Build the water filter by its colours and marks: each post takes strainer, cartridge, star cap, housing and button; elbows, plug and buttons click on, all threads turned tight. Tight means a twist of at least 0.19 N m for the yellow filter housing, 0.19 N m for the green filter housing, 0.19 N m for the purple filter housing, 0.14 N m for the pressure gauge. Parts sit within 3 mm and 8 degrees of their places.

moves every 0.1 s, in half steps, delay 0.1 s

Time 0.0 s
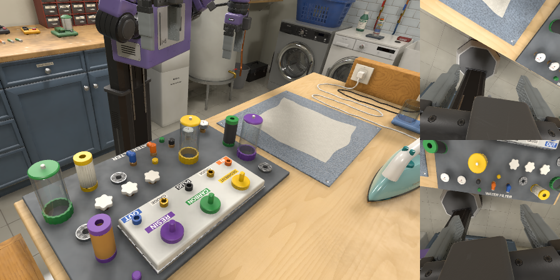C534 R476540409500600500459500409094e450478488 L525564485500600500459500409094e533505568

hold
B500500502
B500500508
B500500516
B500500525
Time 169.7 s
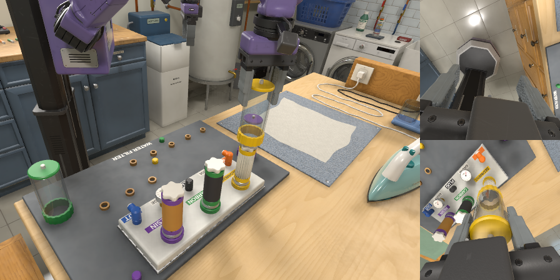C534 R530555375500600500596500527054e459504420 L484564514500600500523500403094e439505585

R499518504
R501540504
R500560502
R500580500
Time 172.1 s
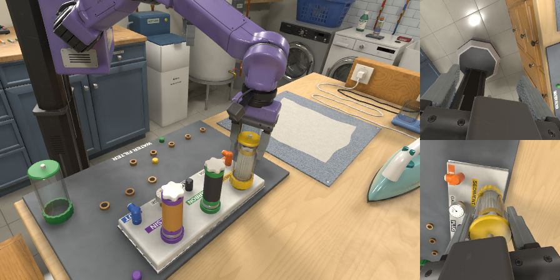C534 R530588375500600500586500450054e466510424 L484564514500600500523500403094e439505585

R500502500500642500500
R500502500500642500500e519512524
R500502500500642500500
R500502502500642500500
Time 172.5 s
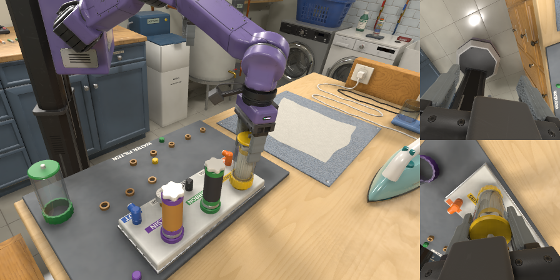C534 R530588375500600500523500403054e468511428 L484564514500600500523500403094e439505585

R500502502500642500500
R500502502500642500500
R500502502500642500500
R500502502500642500500e514514516
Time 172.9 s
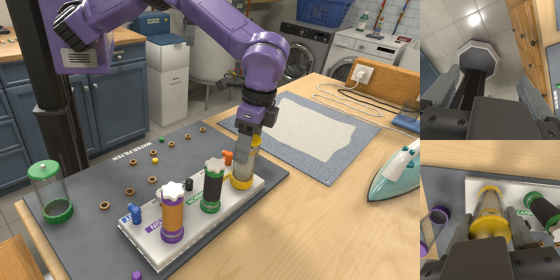C534 R530588375500600500446500416054e470512431 L484564514500600500523500403094e439505585

R500502502500642500500
R500502502500642500500
R500502502500642500500
R500502502500642500500e512514513
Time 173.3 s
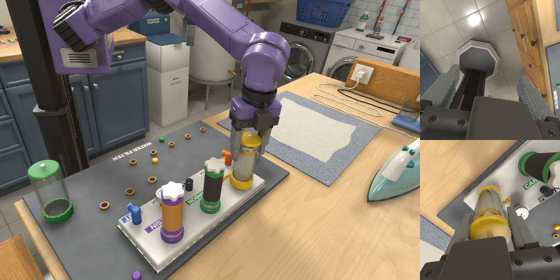C534 R530588375500600500402500481054e472514433 L484564514500600500523500403094e439505585

R500502502500642500500
R502502502500642500500
R502502502500642500500
R502502502500638500500
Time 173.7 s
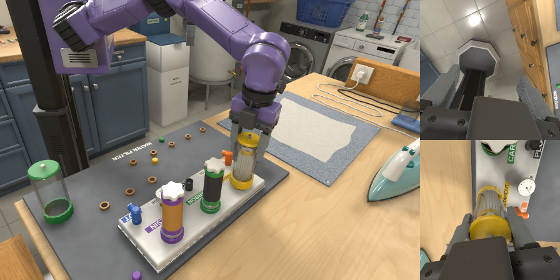C534 R530588375500600500418500558054e473516435 L484564514500600500523500403094e440505585

R502502502500620500500e507510509
R502502502500594500500
R502502502500560500500
hold
